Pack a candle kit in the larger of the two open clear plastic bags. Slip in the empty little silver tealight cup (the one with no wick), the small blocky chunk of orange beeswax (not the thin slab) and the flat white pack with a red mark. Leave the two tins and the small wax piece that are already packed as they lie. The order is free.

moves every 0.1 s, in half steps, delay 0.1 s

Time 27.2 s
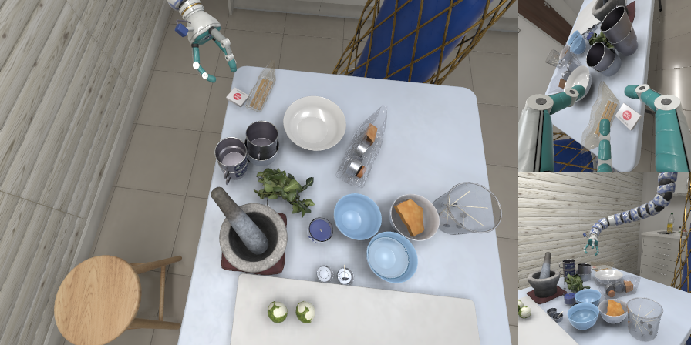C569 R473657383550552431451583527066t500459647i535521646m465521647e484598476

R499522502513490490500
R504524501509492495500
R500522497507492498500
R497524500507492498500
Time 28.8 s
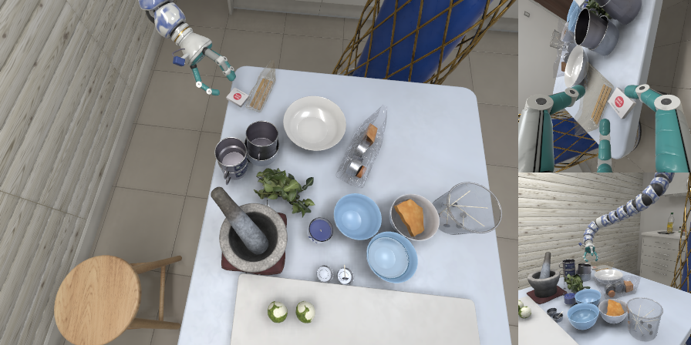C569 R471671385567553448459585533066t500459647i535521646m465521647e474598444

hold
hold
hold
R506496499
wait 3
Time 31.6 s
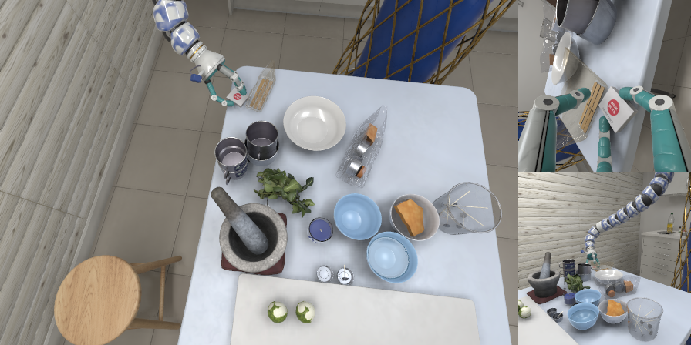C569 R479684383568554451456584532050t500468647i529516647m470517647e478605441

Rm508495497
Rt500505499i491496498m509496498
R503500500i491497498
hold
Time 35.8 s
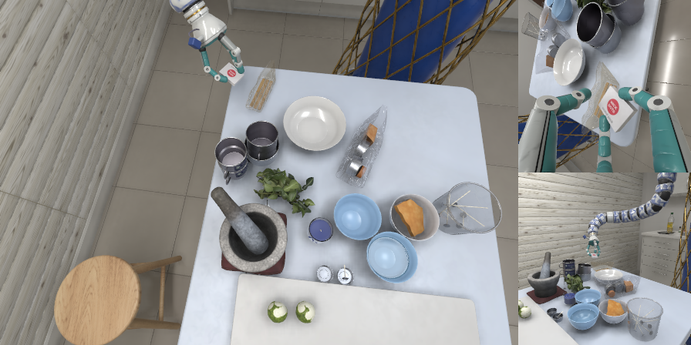C569 R479661385548573452437567539047t500469647i528515647m472516647e483595470

R541488484504508534500e533482536
R542490485503508535500m512498497e537490531
R541488484501508534500e537496524
R542488482500508536500e539496518
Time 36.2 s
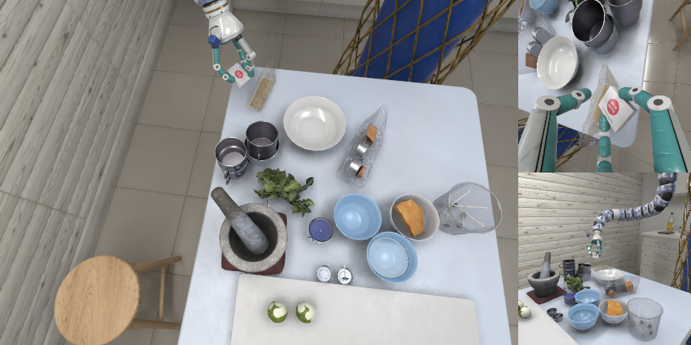C569 R485660383529583453427551544047t500469647i528516647m472516647e489591476

R548490481499508537500m512497497e546502516
R556488477496510540500i488499496e553504511
R561488474496510540500i487499496e556510500
R570486468495510542500m513498497e560512491
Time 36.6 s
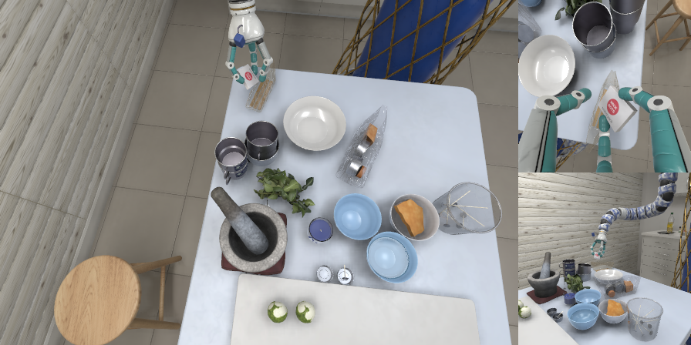C569 R492659379507587452419534549047t500469647i528516647m472516647e496590478

R585484460492510542500e564516479
R604482454488508541500e572526470
R620482447485506532500m514498496e572534460
R631480440485502519500e566540448
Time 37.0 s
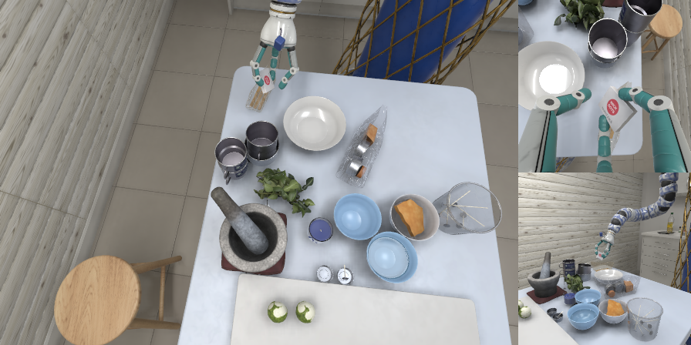C569 R506657373483584449416515553047t500469647i527516647m472516647e507592475

R639484436488498503500e556540437
R640488434496494489500e545536426
R640490434507490478500m515498496e538530405
R642490431518488471500e535524383
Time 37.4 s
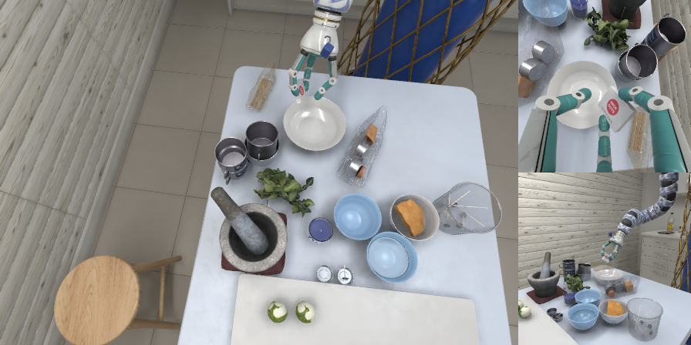C569 R532654360484582444415518550047t500469647i527516647m472516647e519600461

R636494436529490472500e541518360
R626496439538492474500e547510342
R615498443545494482500i487498496m515498495e559502330
R608498450549496490500e570490326
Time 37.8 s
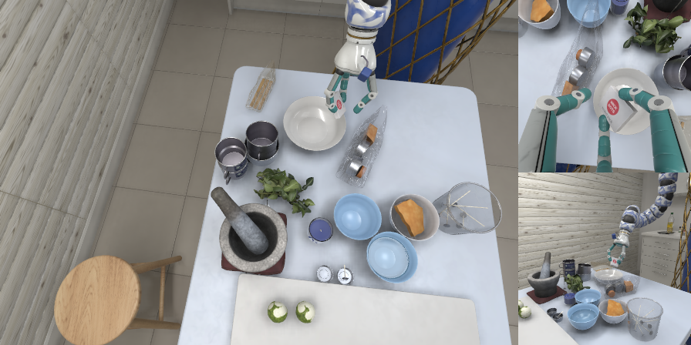C569 R551654351499591458416522550047t500469647i528516647m472515647e524603443

R600502453551496497500i486498496e580482326
R590500459550498501500e579470336
R576502468543498503500e562456361
R558500474536498505500m515499496e545444383
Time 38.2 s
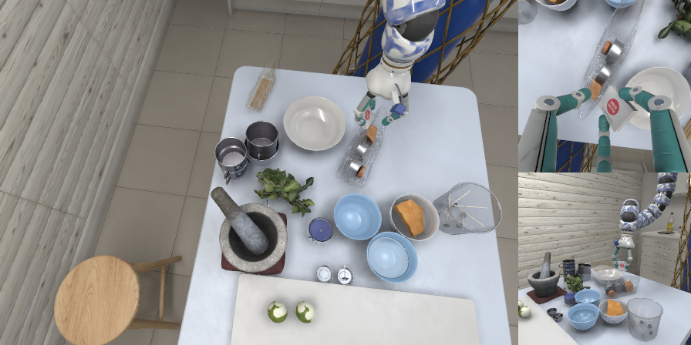C569 R567655344503599486415510552047t500469647i528516647m473515646e536601414

R538498481526500505500i485498496e529448417
R521496489e517466452
R511496496
hold
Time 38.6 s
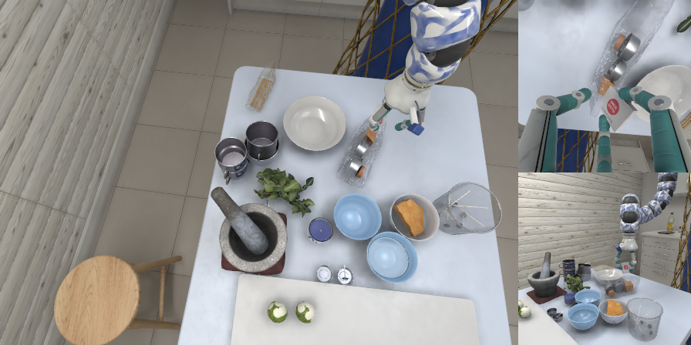C569 R574655341501600500415500553047t500469647i528516647m473515646e542592398

Ri484498496
hold
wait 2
R498502503499498502500
R491506505499494502500e488494506
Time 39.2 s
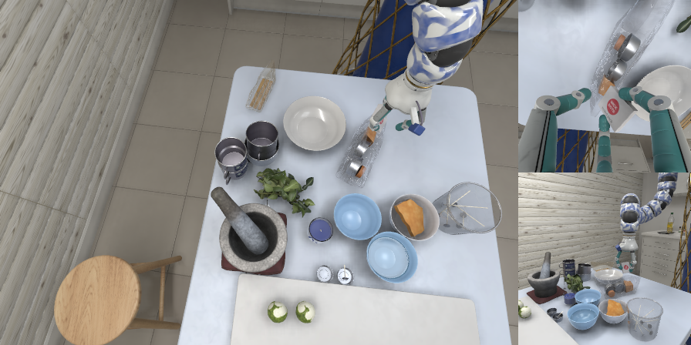C569 R574655341500600500415500553047t500469647i528516647m473515647e542592398

R489516507m516499496e485492506
R491524505i483497495e488494506
R496528505499498502500e494498505
R500528503e496498505
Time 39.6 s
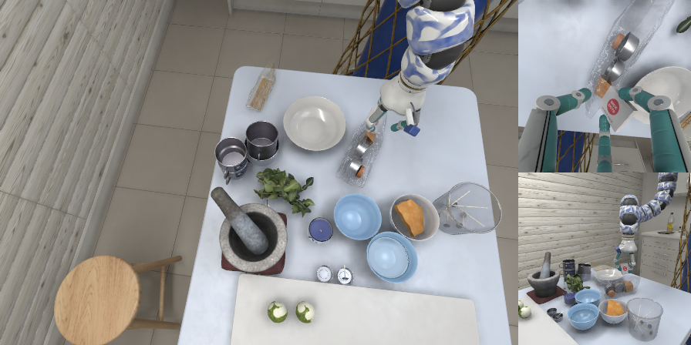C569 R572658342500600500414500551047t500469647i528516647m472516647e540591399

R500524503e498498503
R502522501m516498495e499496502
R504522498i483497495
R509526495
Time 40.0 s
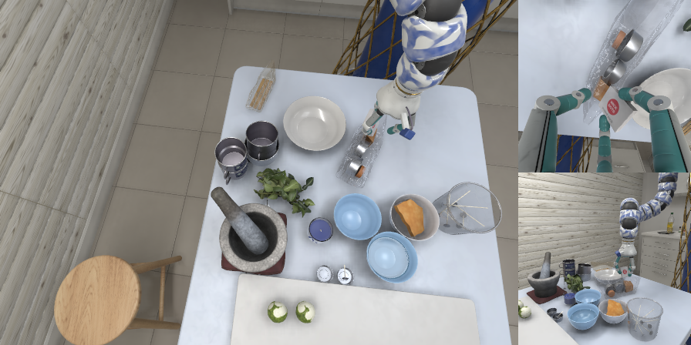C569 R572662342499600500413499550047t500469647i528516647m472516647e540591399

R515528494500500500500
R518530494m517498495
R519524492500498500500
R519520492499494502500
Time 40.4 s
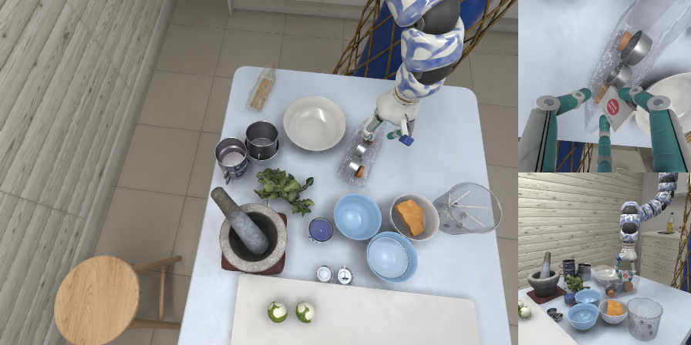C569 R574667341499600500413500550047t500469647i528516647m472516647e542593399

R520516490499494502500i482497495
R520516490500494503500
R520516490502496507500i482497494m517498494
R518518494504496511500
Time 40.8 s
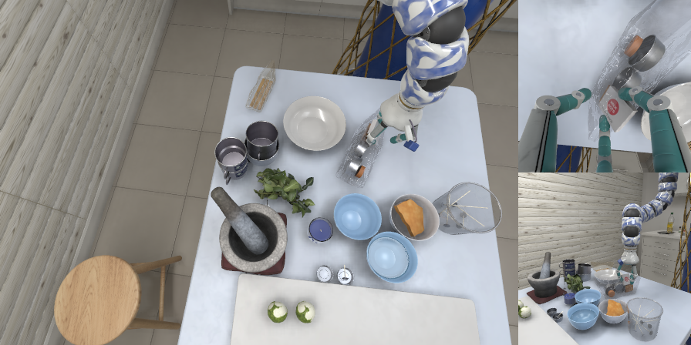C569 R577671340499600500412499547047t500469647i527516647m472516647e546595397

R516518495506498512500m517497494
R512516497506498512500t500494500i487500495m513500495
R508510499504500508500t500488500i494505497m506504497
Ri496506497m504505497
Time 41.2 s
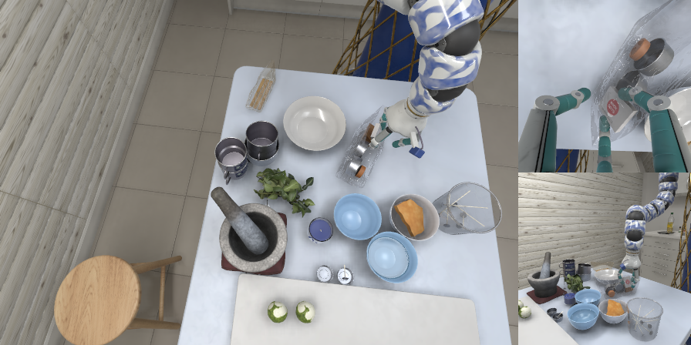C569 R579673338492600503412492546049t500466647i527516646m472516646e553596394

Ri497506498m503505498
Ri499503498m502503498
Ri500503499m501502499
Ri501503500m500502500
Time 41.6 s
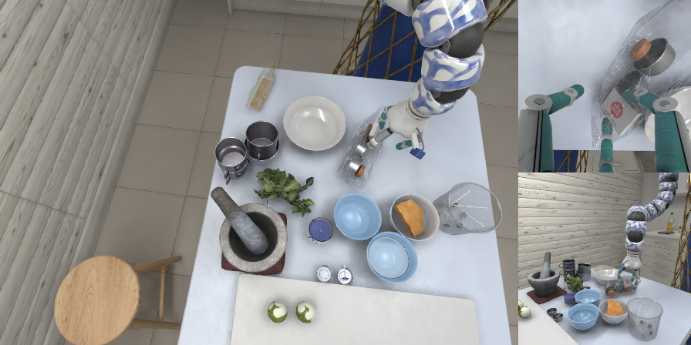C569 R579674338491600504412490546061t500457647i529523645m471522645e555596393

Ri501502501m499502501
Ri502502501m498502501
Ri504499501m497502501
Ri506497501m494498501
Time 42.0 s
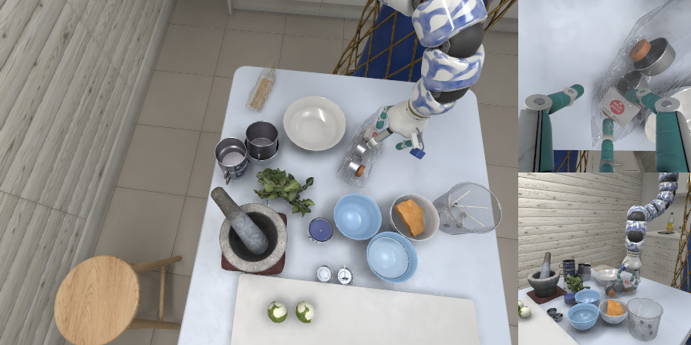C569 R579674338491600504412490546065t500457647i531525645m469524645e555596393

Rm494497501
Ri504498501
hold
hold
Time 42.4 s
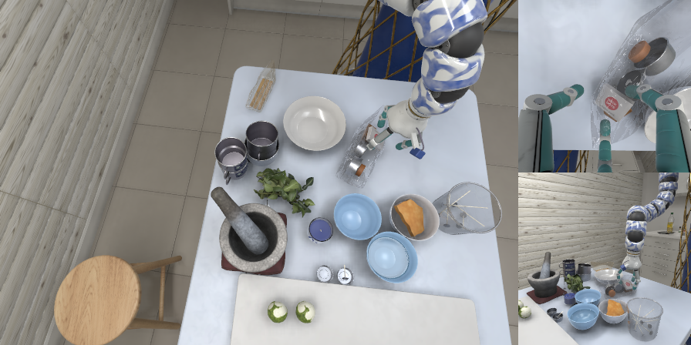C569 R579674338491600504412490546069t500457647i537522647m464522646e555596393

hold
R498494503
R495486504
R488474506
